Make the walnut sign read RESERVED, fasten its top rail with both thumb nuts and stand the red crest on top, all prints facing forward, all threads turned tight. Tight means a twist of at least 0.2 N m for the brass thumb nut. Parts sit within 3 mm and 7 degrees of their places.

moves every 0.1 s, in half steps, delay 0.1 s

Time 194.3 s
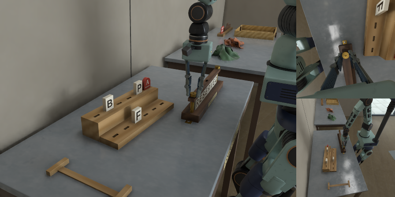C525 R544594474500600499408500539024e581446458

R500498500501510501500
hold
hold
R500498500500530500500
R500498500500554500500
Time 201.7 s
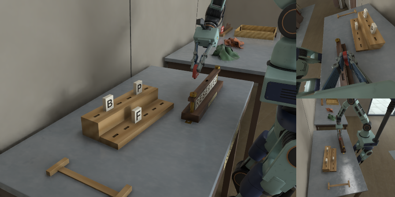C525 R552581510467568434411500545013e586461509

R528516501
R514516501
hold
hold
R500500500
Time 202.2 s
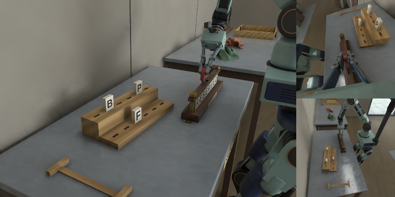C525 R559585510468568434410500544013e587462512

hold
hold
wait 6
R511502517
R523502533
R527502538
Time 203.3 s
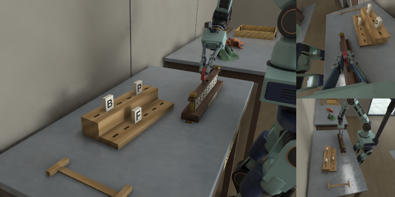C525 R560585513468568434410500544013e587462512

R524502532
R516508520499500499500
R510512510
R503512503500500500500
R501510501
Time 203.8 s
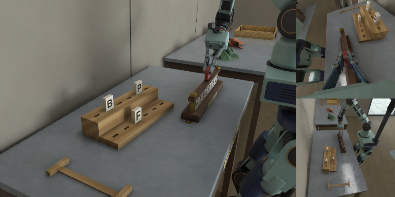C525 R565587519468568434410500544013e589466517

R500512500
R500514500
R501512501
R501508501
R501506501
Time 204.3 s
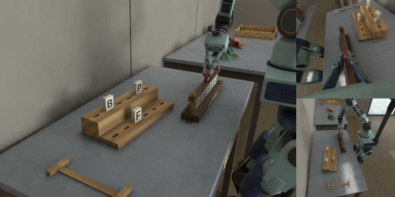C525 R565589519467567434410500544013e588468519

hold
hold
R501506501500500500527
hold
hold
hold
